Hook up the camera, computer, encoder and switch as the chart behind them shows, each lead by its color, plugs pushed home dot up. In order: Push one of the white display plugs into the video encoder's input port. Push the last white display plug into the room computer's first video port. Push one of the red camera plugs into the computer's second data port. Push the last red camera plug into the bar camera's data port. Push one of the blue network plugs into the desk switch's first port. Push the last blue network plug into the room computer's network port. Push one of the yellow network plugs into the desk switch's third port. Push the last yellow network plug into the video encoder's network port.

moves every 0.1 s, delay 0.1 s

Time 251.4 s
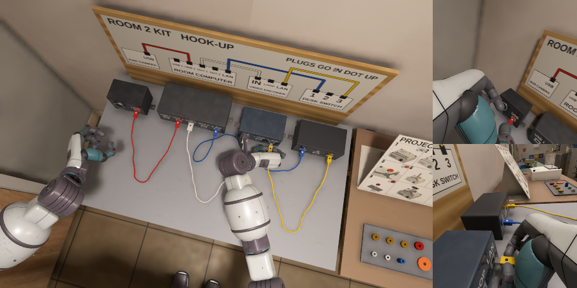C574 R554783329520580556594501466001t522543632i527574636m509555578e541751196 L409723319552570548569498428014t524466633i526417635m508446593e315706197

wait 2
R501500501499500501500
R501499501498501501500
R501499503498501501500
R501500504
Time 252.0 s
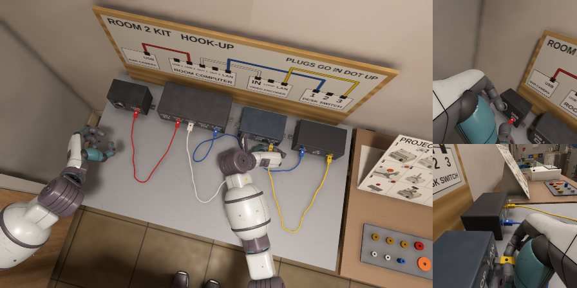C574 R554782330519581555594501465001t522543632i527574636m509555578e541751197 L409723319552570548569498428014t524466633i526417635m508446593e315706197

R502501504
R501500504
hold
R500500502
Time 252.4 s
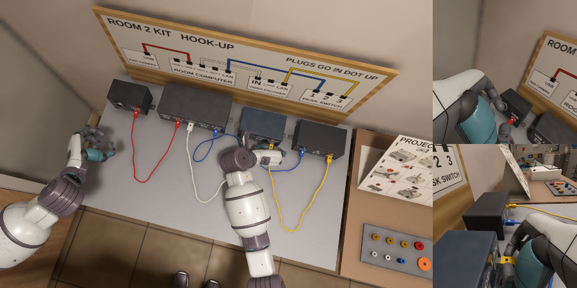C574 R554782331519582554594501465001t522543632i527574636m509555578e540750198 L409723319552570548569498428014t524466633i526417635m508446593e315706197

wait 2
R500500503
R501500505
R501500506500501500500
R501500506
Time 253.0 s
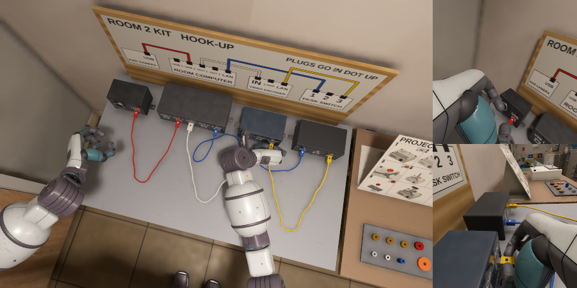C574 R555783332519582554594501465001t521543632i527574636m509555578e540749200 L409723319552570548569498428014t524466633i526417635m508446593e315706197

R501500507500501500500
R501501508
R502501508
hold
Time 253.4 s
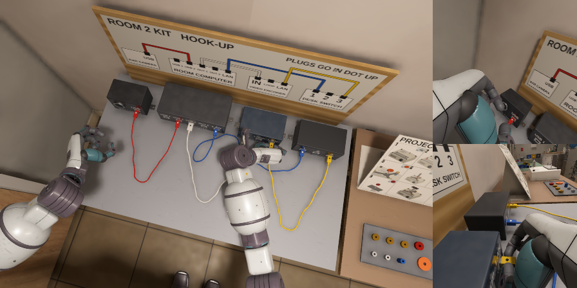C574 R555782333520582554593501464001t521544632i527574636m509555578e539748201 L409723319552570548569498428014t524466633i526417635m508446593e315706197

hold
R500501503
R500501501
R500501500t508523488
R499501498
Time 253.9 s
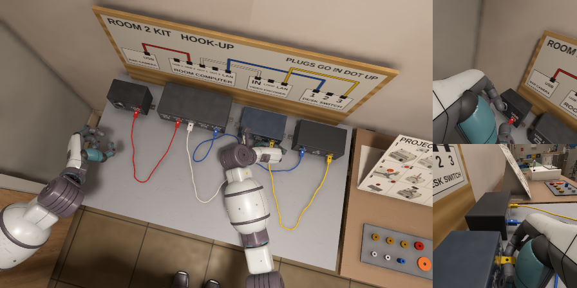C574 R555782333520582554593501464001t521543632i527574636m509555578e539748201 L409723319552570548569498428014t524466633i526417635m508446593e315706197

hold
hold
hold
Rt503513494i502487493
Rt500501500i500499500
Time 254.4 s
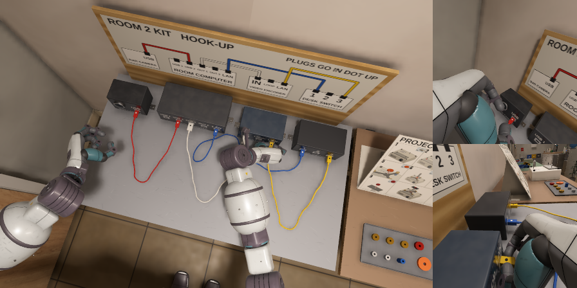C574 R554783333520582554593501464002t522543633i527574636m509555578e539749201 L409723319552570548569498428014t524466633i526417635m508446593e315706197

Rt500499500i500501500
Rt500499500
Rt500499500i500501500
Rt500499500i500501500
Rt500495500i499505500m500500501
Rt501494500i499506499m500499507
Ri499504499m500498509
Rt501499500i500501499m500498509
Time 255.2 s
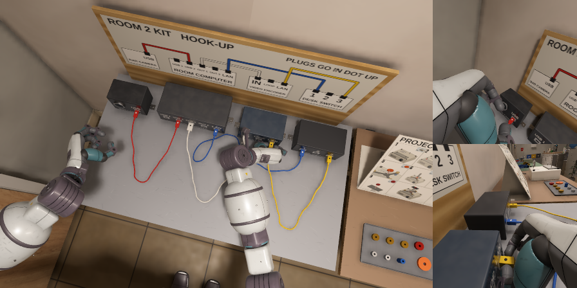C574 R554783333520582554593501464011t523537633i526580636m509555582e539749201 L409723319552570548569498428014t524466633i526417635m508446593e315706197

R500496499m500500507
R499490496i500499500m500501505
R498481491501498500500t501496501i500504500m500501504e509503492
R497473484502496499500t501492501i499507500e515506484
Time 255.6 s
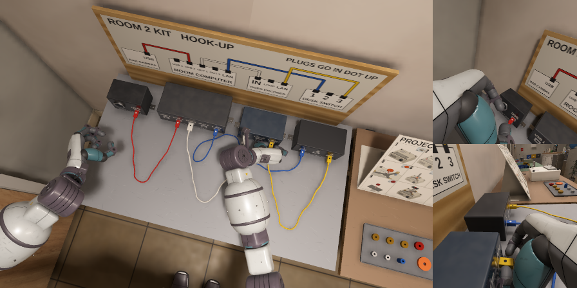C574 R554780332520582554593501464011t524536633i526580635m509554591e541749199 L409723320552570548569498427014t524466633i526417635m508446593e315706197

R497468476503492499500t501489502i499510500e520509473
R496466469504487499500t499489503i498511503e526512463
R500466463505484499500t496489509i497511509e534511454
R505471458505483500500t497493507e540509447
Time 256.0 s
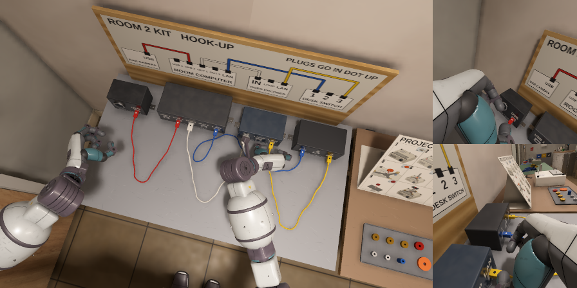C574 R553768323514579560597501475026t524526635i525590636m508554593e548752189 L409723320553570548569498427014t524466633i526417635m508446593e315706197

R511473456506483500500e545504443
R514477455506483500500t500499502e547499439
R514481459505484500500t500499502e543495443
R512484467504487500500t500499501e535492454
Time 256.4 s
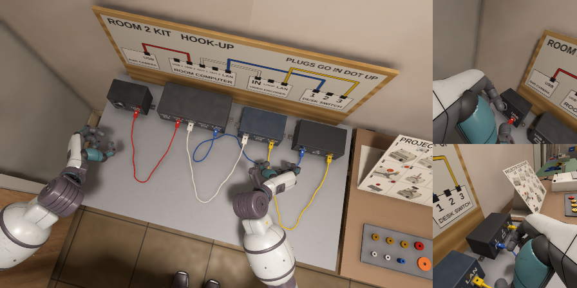C574 R556756306500573568600502499037t521519642i522598644m508554593e566755166 L409723319553570548569498427014t524466633i526417635m508446593e315706197

R507491479503492500500t501499500e523493469
R503495492501496500500
R500499499
hold
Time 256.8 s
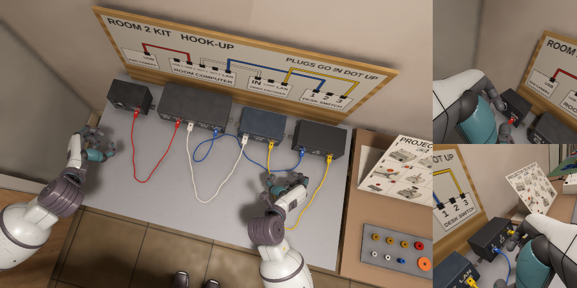C574 R559751296491570570599501512038t522518643i522598644m508554593e577752153 L409723319552570548569498427014t524466633i526417635m508446593e315706197

hold
hold
hold
hold
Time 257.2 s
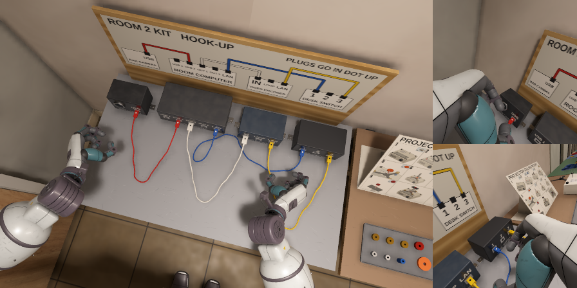C574 R559751296491571570599501512038t522517643i522598644m508554593e577752153 L409723319552570548569498428014t524466633i526417635m508446593e315706197

hold
hold
hold
hold
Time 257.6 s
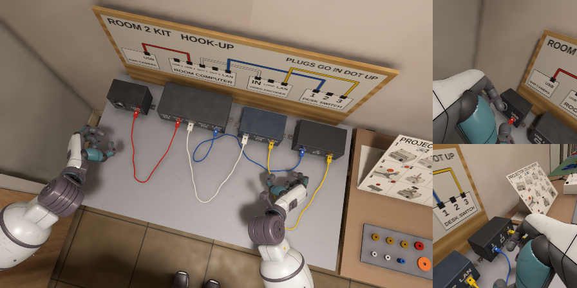C574 R559751296491571570599501512038t522517643i522598644m508554593e577752153 L409723319552570548569498428014t524466633i526417635m508446593e315706197

hold
hold
hold
hold
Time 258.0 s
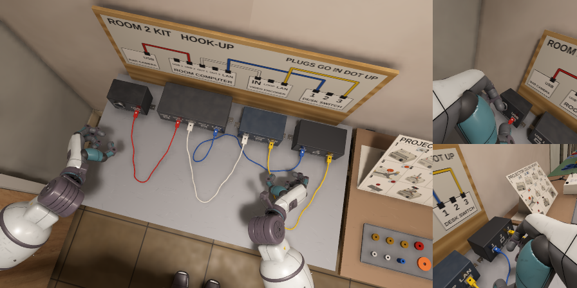C574 R559751296491571570599501512038t522517643i522598644m508554593e577752153 L409723319552570548569498428014t524466633i526417635m508446593e315706197

done
